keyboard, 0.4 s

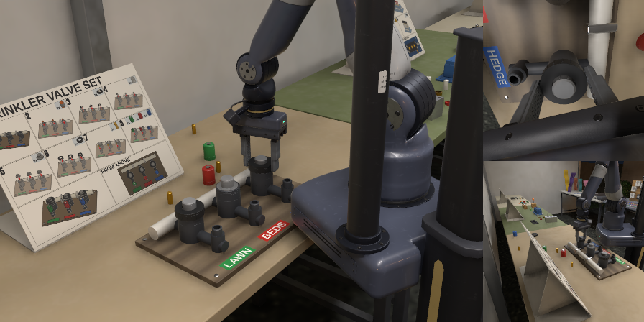R 17 561 1120, 0 100 0, -89 0 46, 58. Base. Camera 646, -2 44 90, 100 5 0

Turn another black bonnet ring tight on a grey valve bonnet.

> a1 e48 x10
